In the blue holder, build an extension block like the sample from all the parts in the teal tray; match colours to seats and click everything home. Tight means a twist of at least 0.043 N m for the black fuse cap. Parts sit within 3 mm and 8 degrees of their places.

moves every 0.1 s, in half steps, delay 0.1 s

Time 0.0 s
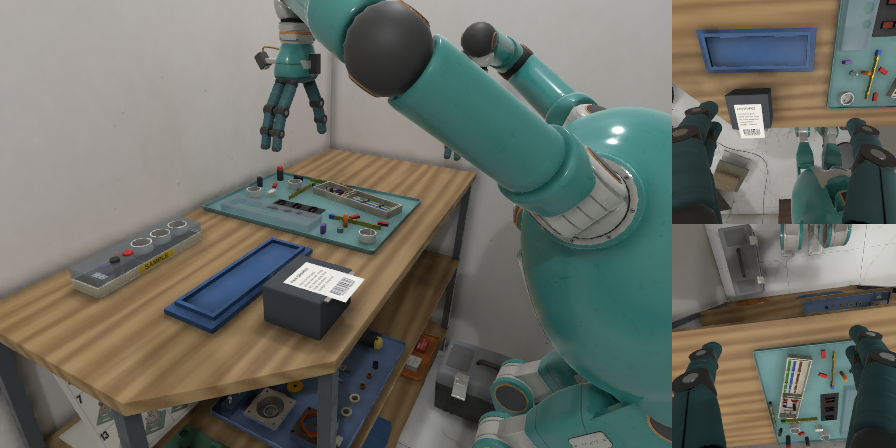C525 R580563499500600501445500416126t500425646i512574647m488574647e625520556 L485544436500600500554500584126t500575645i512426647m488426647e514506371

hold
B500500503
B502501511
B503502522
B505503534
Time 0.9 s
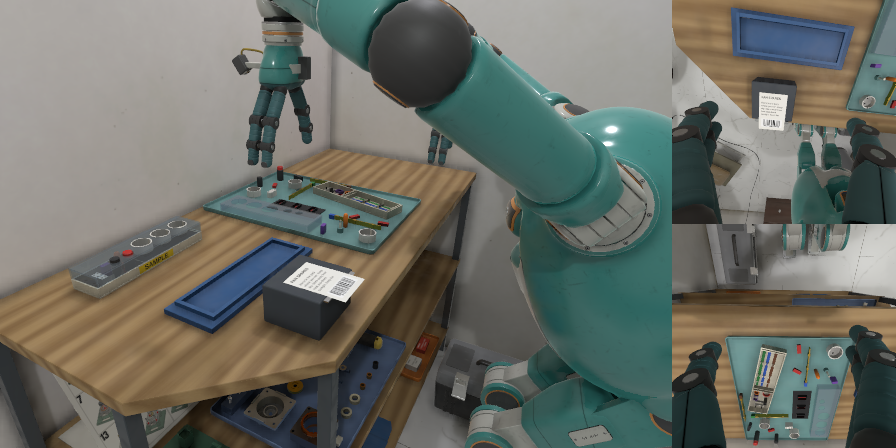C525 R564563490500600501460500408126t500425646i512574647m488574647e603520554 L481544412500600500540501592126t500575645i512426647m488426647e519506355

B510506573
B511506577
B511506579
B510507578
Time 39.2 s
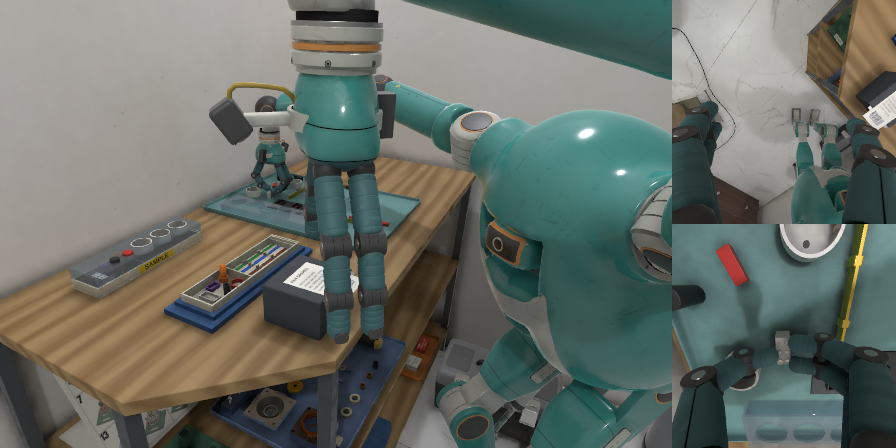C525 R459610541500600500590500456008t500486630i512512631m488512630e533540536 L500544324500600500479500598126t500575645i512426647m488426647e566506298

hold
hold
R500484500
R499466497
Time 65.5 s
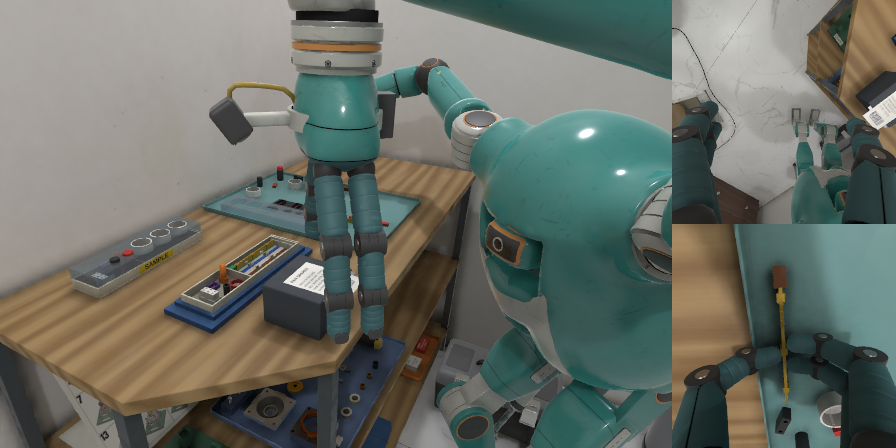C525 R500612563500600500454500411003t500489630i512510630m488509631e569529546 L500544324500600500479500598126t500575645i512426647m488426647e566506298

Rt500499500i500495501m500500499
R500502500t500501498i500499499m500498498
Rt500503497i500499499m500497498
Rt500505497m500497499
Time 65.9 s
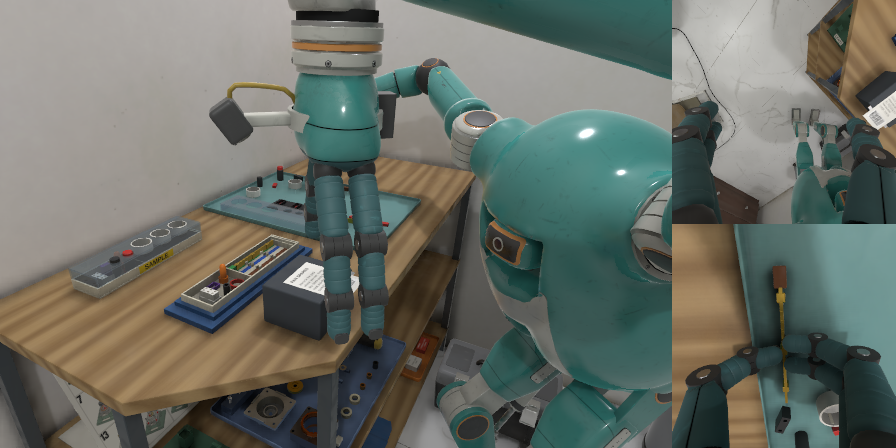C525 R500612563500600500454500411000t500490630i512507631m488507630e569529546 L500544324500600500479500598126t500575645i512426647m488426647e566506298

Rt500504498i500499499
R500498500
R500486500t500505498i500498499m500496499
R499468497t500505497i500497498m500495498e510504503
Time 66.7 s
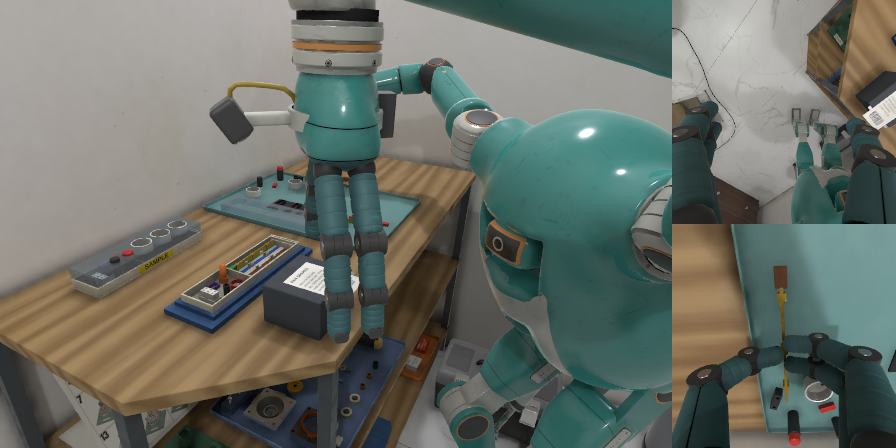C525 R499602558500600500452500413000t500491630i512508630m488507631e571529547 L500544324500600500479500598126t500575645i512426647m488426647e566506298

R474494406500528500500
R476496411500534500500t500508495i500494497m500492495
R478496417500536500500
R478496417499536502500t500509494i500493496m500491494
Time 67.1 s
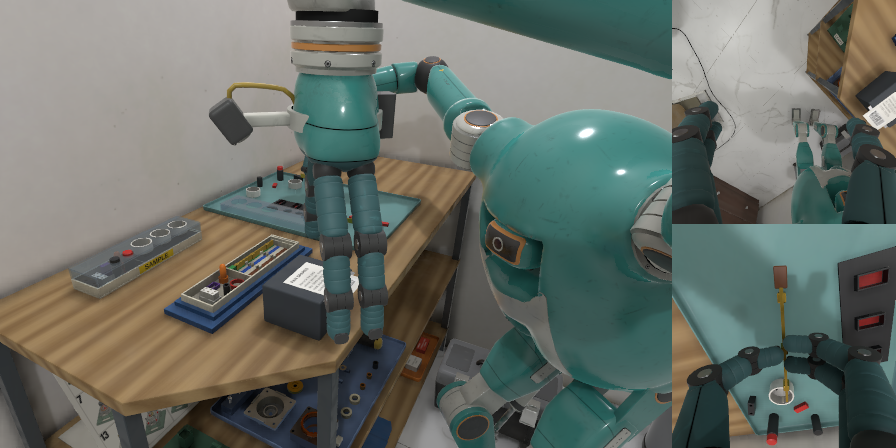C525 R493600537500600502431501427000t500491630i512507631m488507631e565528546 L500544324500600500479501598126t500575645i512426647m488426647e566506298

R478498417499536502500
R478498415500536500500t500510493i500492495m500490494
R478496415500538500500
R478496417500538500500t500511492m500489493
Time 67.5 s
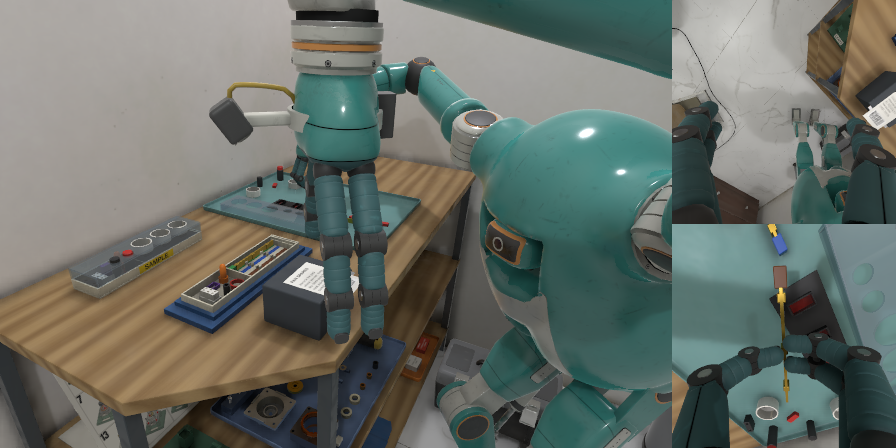C525 R489599521500600502416501445000t500491630i512507631m488507631e559529545 L500544324500600500479501598126t500575645i512426647m488426647e566506298

R477496418500536500500
R478496417500536500500
R478498417500536500500
R478498417500536500500
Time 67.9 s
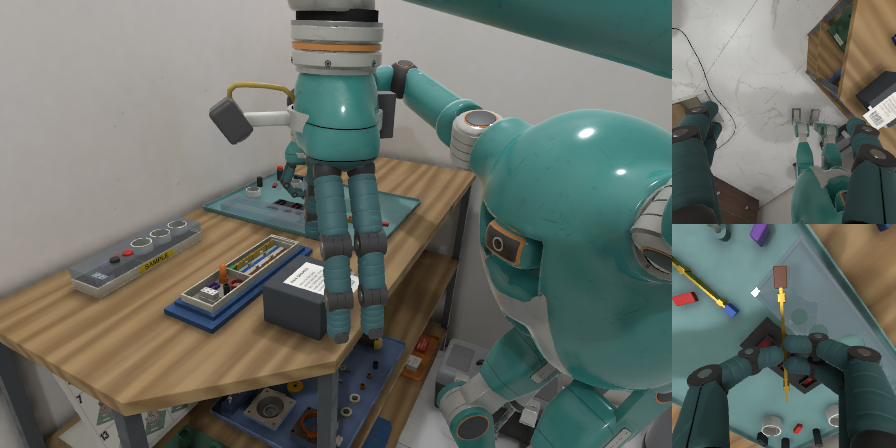C525 R484598501501600503404502473000t500491630i512507631m488507631e544532540 L500544324500600500479501598126t500575645i512426647m488426647e566506298

R478496417500536500500
R478496417500538500500e436506463
R478496417500538500500e435500456
R478498417500536500500
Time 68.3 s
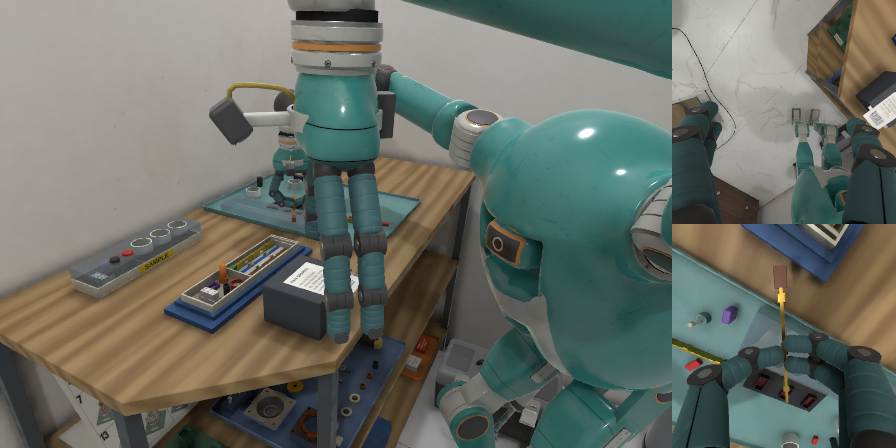C525 R479598485502600503400502497000t500491630i512507631m488507631e534533535 L500544324500600499479501598126t500575645i512426647m488426647e566506298

R479500418501536498500
R479500418501536498500
R478500417500536500500
R478500417500536500500
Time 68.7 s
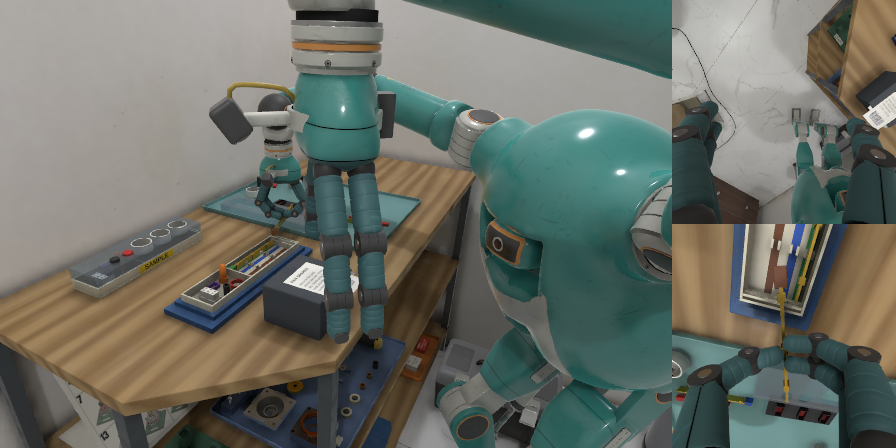C525 R475597467504600503403503524000t500491630i512507631m488507631e520534524 L500544324500600499479501598126t500575645i512426647m488426647e566506298

R478500415500532500500
R478502415500528500500e452502431
R480506425500520500500e462500438
R484512438500512500500
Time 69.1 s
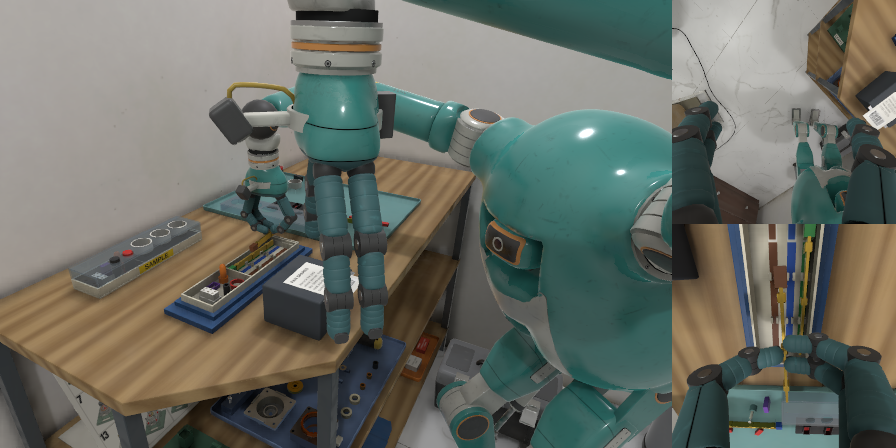C525 R470598449505600503411503545000t500491630i512507631m488507631e509536510 L500544324500600499479501598126t500575645i512426647m488426647e566506298

R489520461
R494524481
R498518495t500511493i500491495m500488492
hold
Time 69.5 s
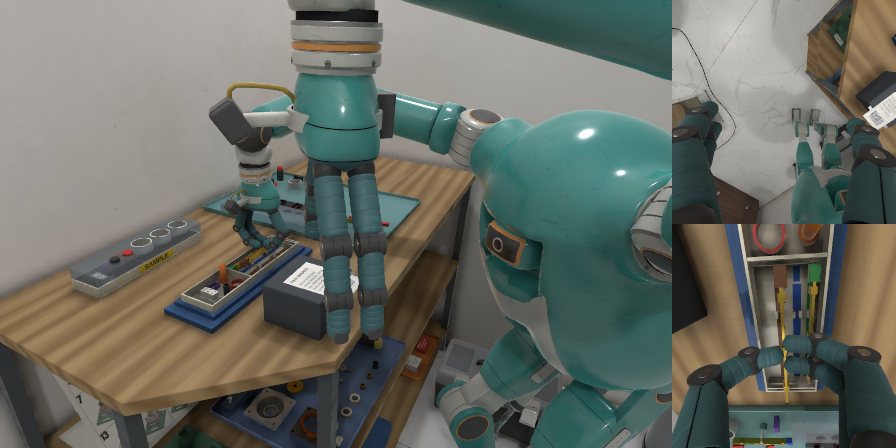C525 R468602441505600503412503548000t500491630i512507631m488507631e505538502 L500544324500600500479500598126t500575645i512426647m488426647e566506298

hold
hold
R503502499
R506504496
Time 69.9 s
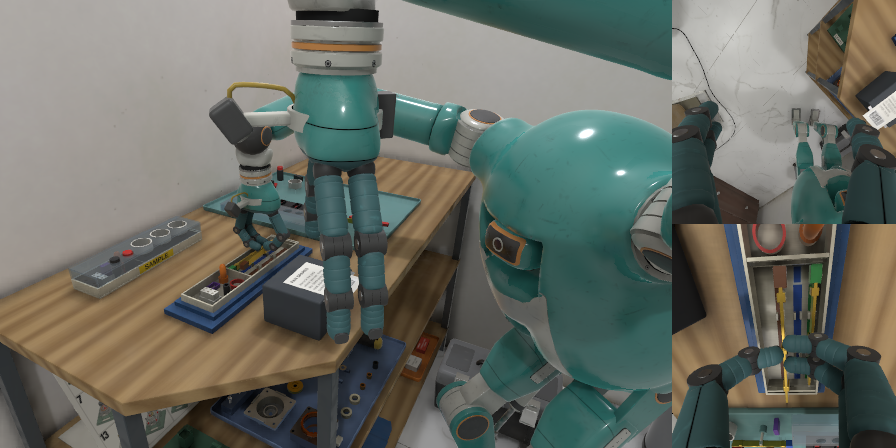C525 R468602441505600503412503548000t500491630i512507631m488507631e504538502 L500544324500600500479500598126t500575645i512426647m488426647e566506298

R505506498
R501506498
R500506500
R500506500
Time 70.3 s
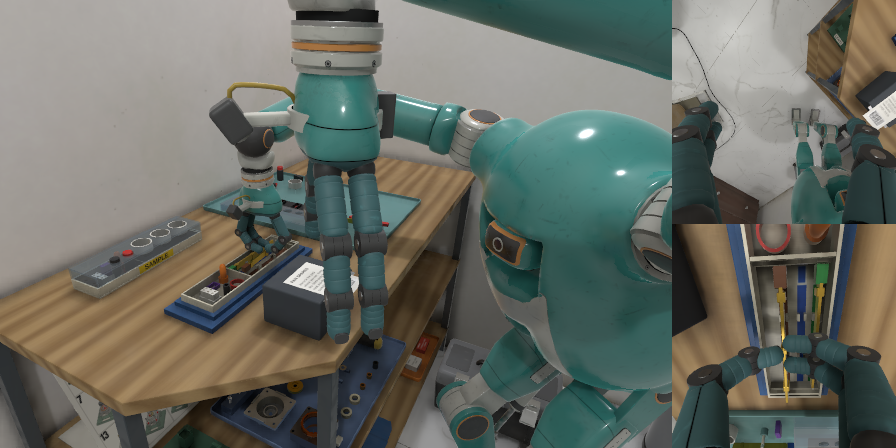C525 R468603441505600503412503548000t500491630i512507631m488507631e504539502 L500544324500600500479500598126t500575645i512426647m488426647e566506298

R498508499
R497508496
hold
R501502498
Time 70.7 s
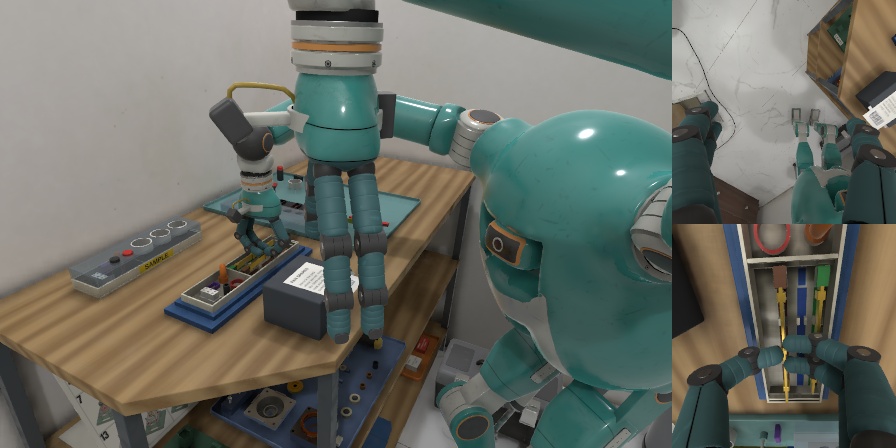C525 R468605440505600503412503548000t500491630i512507631m488507631e504539502 L500544324500600500479500598126t500575645i512426647m488426647e566506298

hold
hold
R498500499496502494500
R497500501493502487500
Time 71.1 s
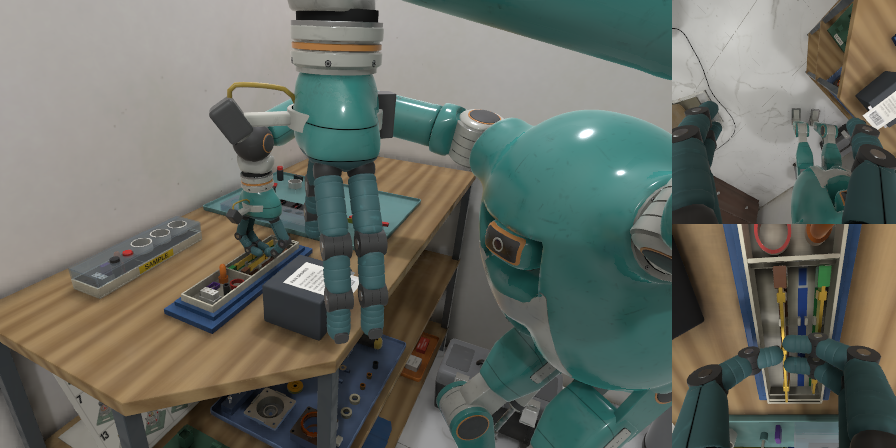C525 R468605440505600502412504548000t500491630i512507631m488507631e504539502 L500544324500600500479500598126t500575645i512426647m488426647e566506298

R497502501496500491500
R500504500
R502506501496500500500
R502508501492500503500
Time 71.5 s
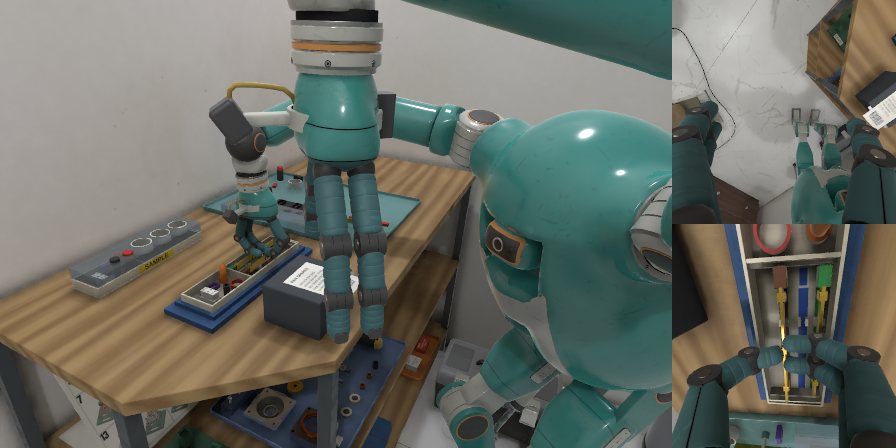C525 R468606440511599499413510548000t500491630i512507631m488507631e504541501 L500544324500600500479500598126t500575645i512426647m488426647e566506298

R502506501494500504500
hold
hold
Rt500509494i500494496m500491494
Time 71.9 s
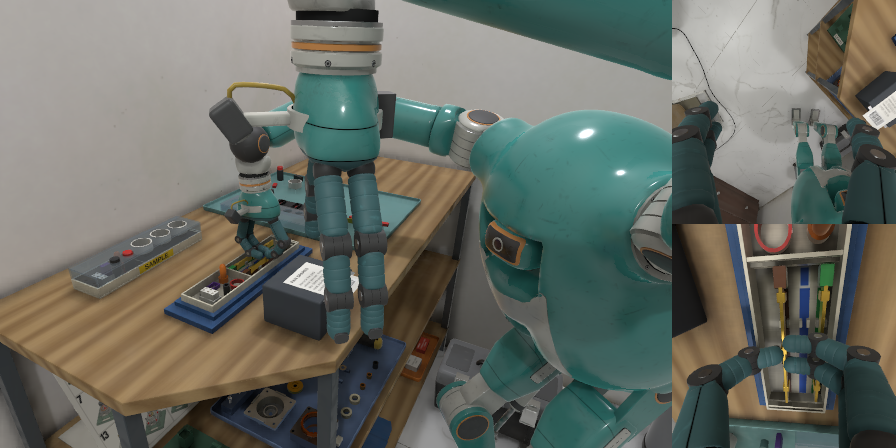C525 R468607440509599496413510548000t500491630i512507631m488507631e505541504 L500544324500600500479500598126t500575645i512426647m488426647e566506298

Rt500503498i500498499m500497498
Rt500499500i500501500m500501500
Rt500498500i500502500m500502500
Rt500496500i500504500m500504500
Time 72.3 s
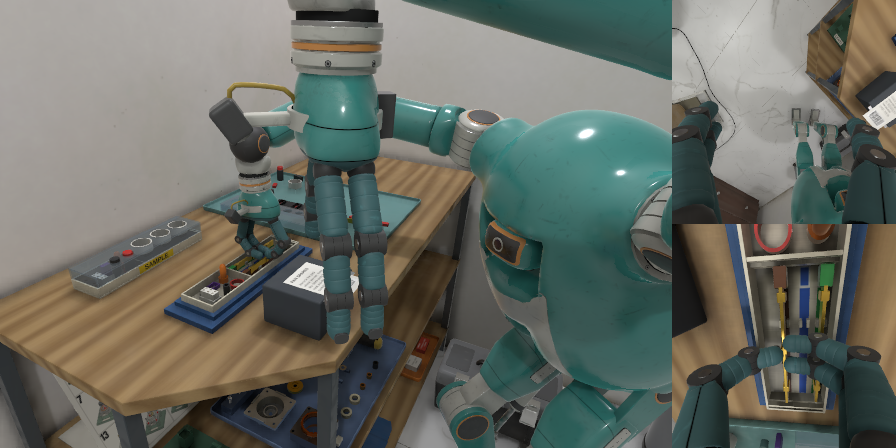C525 R468607440509599496413510548000t500490630i512508631m488507631e505541504 L500544324500600500479500598126t500575645i512426647m488426647e566506298

Rt500493500i500507500m500507500
Rt500495499
hold
hold
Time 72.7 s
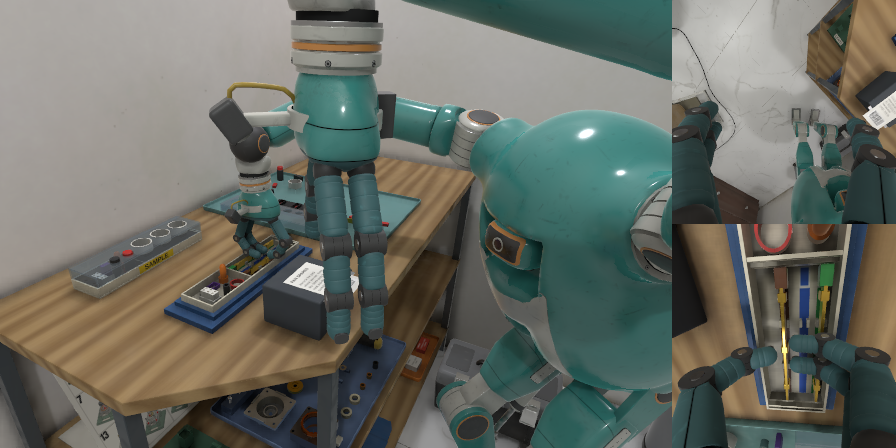C525 R468607440509599496413510548012t500485630i512513631m488513631e505541504 L500544324500600500479500598126t500575645i512426647m488426647e566506298

hold
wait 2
R499482502
R504466506500498500500
R521466524500488500500
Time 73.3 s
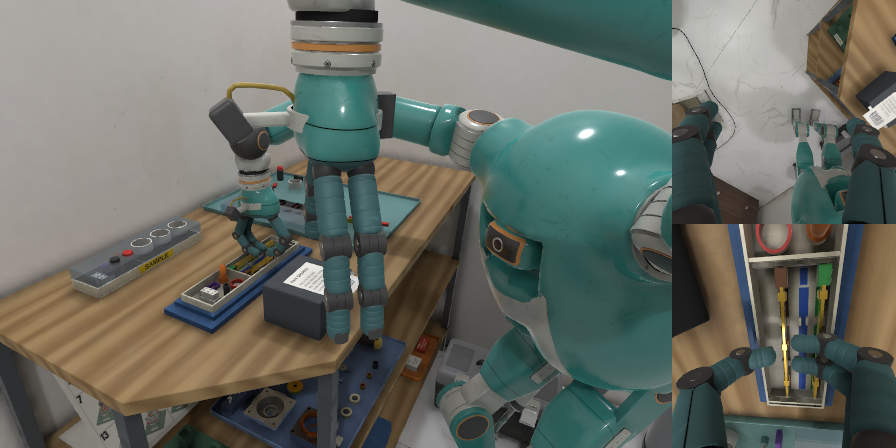C525 R468604441509600496413510548013t500484629i512514631m488514631e505541504 L500544324500600500479500598126t500575645i512426647m488426647e566506298

R542476546502476501500
R553486563501460503500e542478562
R559496569501444503500
R561498569501436503500
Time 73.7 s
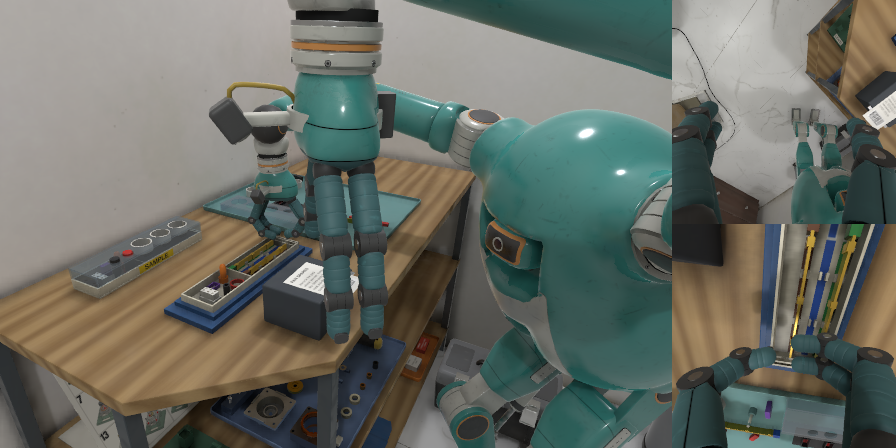C525 R477600451508600498404508527013t500484629i512514631m488514631e511537513 L500544324500600500479500598126t500575645i512426647m488426647e566506298

R561500569501436503500
R561500569500436504500
R561500569498434504500
R561498569499434502500
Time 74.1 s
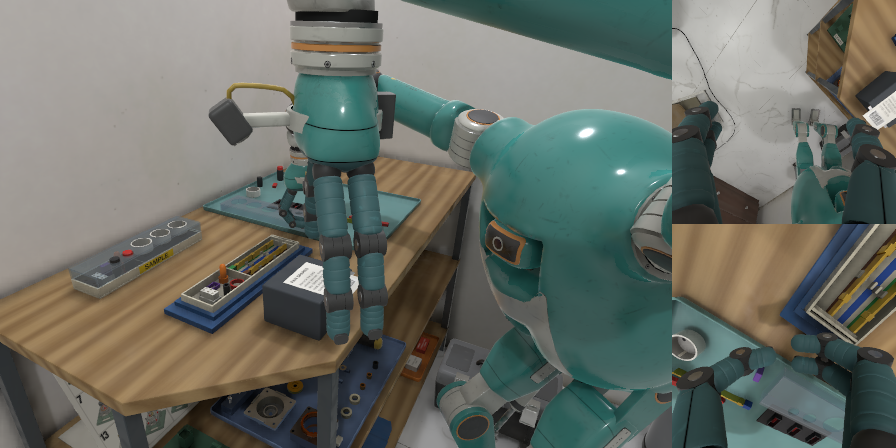C525 R491600466504600501402505479013t500484629i512514631m488514631e524535527 L500544324500600500479500598126t500575645i512426647m488426647e566506298

R561500569499436502500
R560500571498436504500
R561500569496436503500
R560500567497438501500
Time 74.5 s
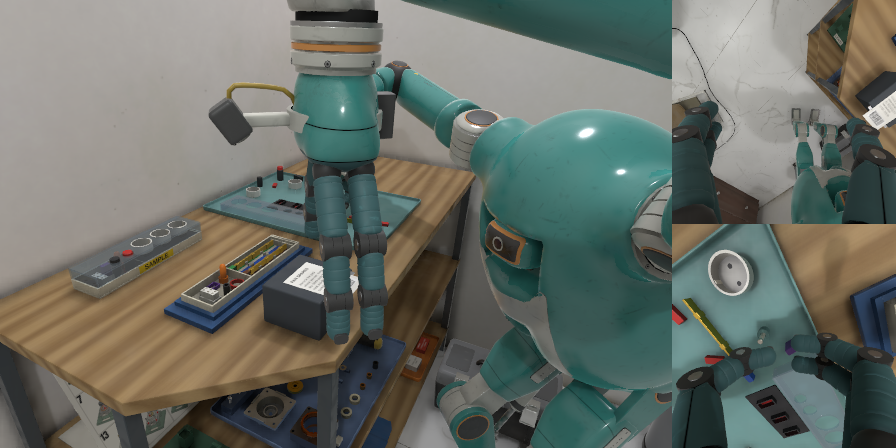C525 R504600482501600501423502436013t500484629i512514631m488514631e543531540 L500544324500600500479500598126t500575645i512426647m488426647e566506298

R558502561500444500500e601490527
R551506551500460500500
R541512539498478499500
R525520526500490500500
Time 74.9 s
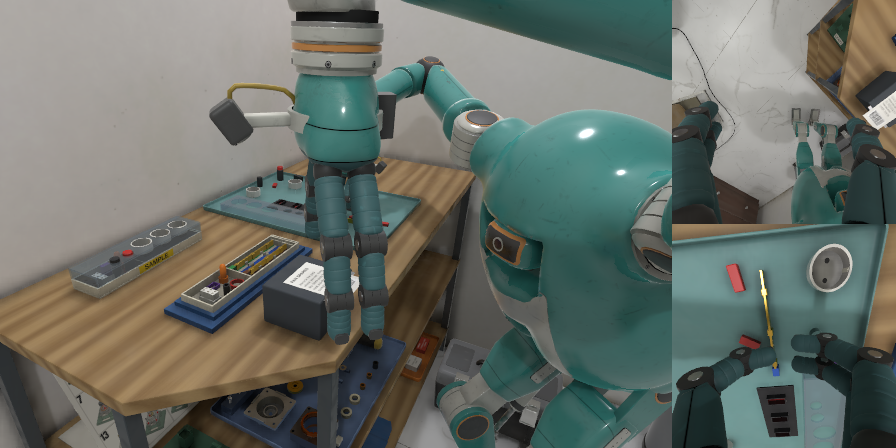C525 R516601494500600500450500413013t500484629i512514631m488514631e565529546 L500544324500600500479500598126t500575645i512426647m488426647e566506298

R510526512500496500500
R504518502
R500506500
hold
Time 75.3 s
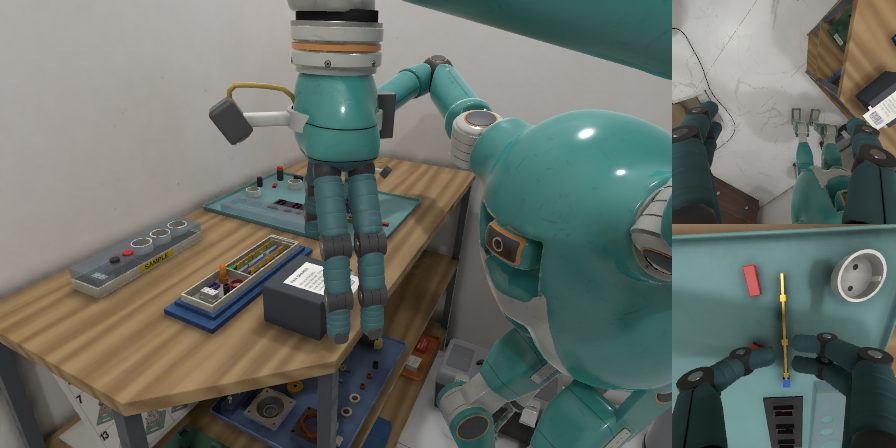C525 R518605496500600500453500412013t500484629i512514631m488514631e570528546 L500544324500600500479500598126t500575645i512426647m488426647e566506298

hold
R497512501
R495524502500502500500
R496526503
R497524501
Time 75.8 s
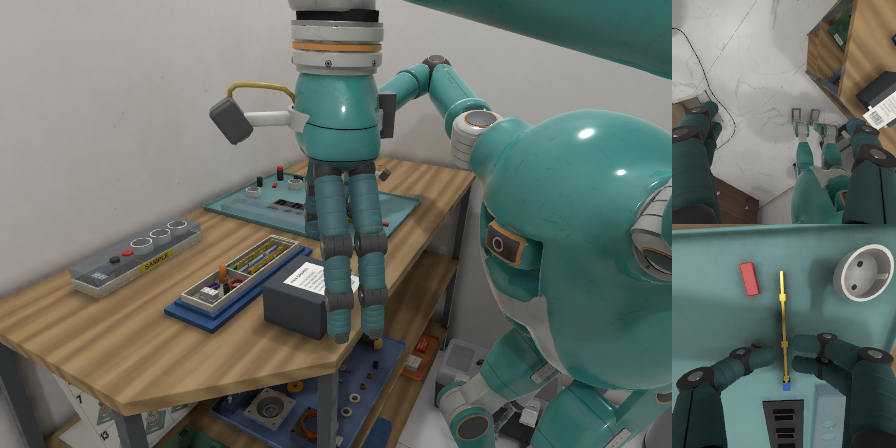C525 R518608496500600500452500412013t500484629i512514631m488514631e569528546 L500544324500600500479500598126t500575645i512426647m488426647e566506298

R500520500
R500514500
hold
hold
